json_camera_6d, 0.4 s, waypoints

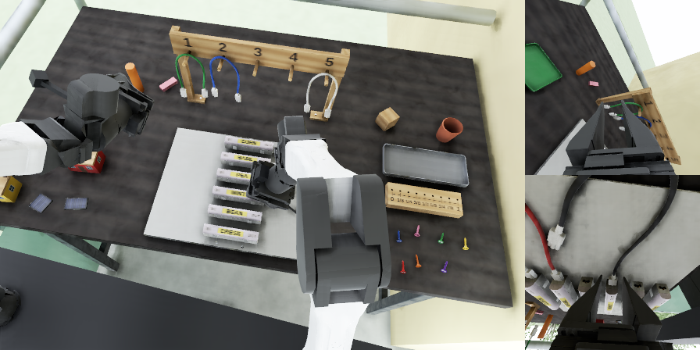R 28 58 824, -44 34 83, -15 88 -45, 35. L -302 -192 725, 13 -57 81, 48 -68 -55, 30. Camera 781, 3 -45 -89
{"right": {"position": [0.028, 0.058, 0.824], "rotation": [0.883, 0.325, 0.338, -0.153, 0.881, -0.447], "gripper": 0.035}, "left": {"position": [-0.302, -0.192, 0.725], "rotation": [-0.867, -0.461, -0.188, 0.482, -0.682, -0.550], "gripper": 0.030}}

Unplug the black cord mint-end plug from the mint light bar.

{"right": {"position": [0.026, 0.060, 0.826], "rotation": [0.884, 0.324, 0.338, -0.151, 0.881, -0.449], "gripper": 0.020}, "left": {"position": [-0.301, -0.193, 0.725], "rotation": [-0.867, -0.461, -0.188, 0.482, -0.681, -0.551], "gripper": 0.030}}
